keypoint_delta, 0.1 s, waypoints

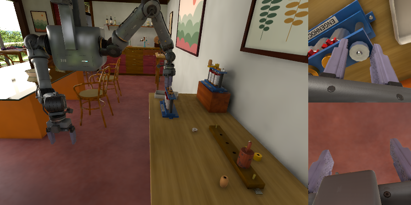R -446 519 662, 0 100 0, -100 0 -3, 94. L 119 347 1147, 0 100 0, 62 0 79, 37. Base. Camera 1303, 1 40 92, 100 -4 0

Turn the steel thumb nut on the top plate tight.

R500500500 L500501500481499510518499491 B500500500
